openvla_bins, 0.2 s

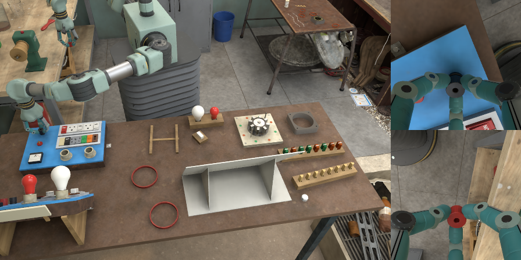R -674 -470 1668, -1 69 73, -97 -18 16, 17, tips 0 -15 146, 14 9 146, -14 8 145. L -701 -3 1399, -1 68 73, -23 -71 66, 17, tips 0 15 146, 15 -8 147, -15 -8 147. Base. Camera 1903, 1 -68 -73

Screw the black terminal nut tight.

128 128 128 128 128 128 3 128 128 128 128 128 128 128 128 128 128 128 128 127 189 192 3 128 128 128 128 128 128 128 128 128 128 128 128
